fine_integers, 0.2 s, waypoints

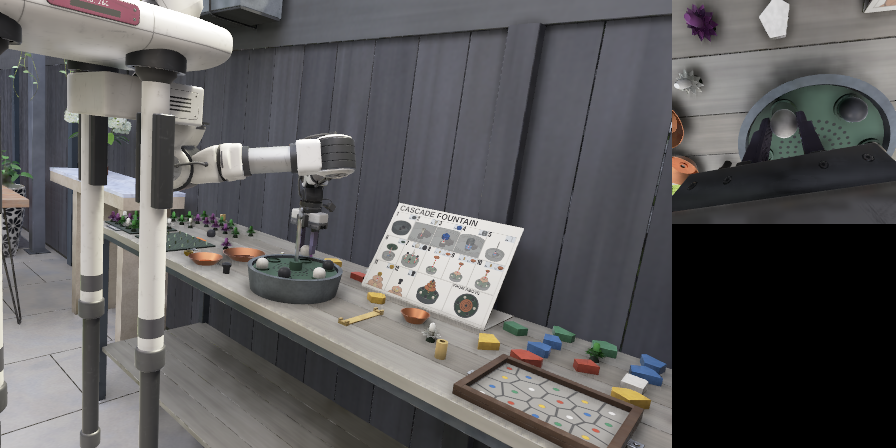R 707 34 103, 0 1 -100, 15 -99 -1, 34. Base. Camera -300 -1004 446, 73 67 -17, 69 -72 11
70686,3423,10257,-31265,-2336,-10,3425,0,0,0

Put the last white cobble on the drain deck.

70687,3373,9307,-31266,-2332,-7,2426,-9,0,0
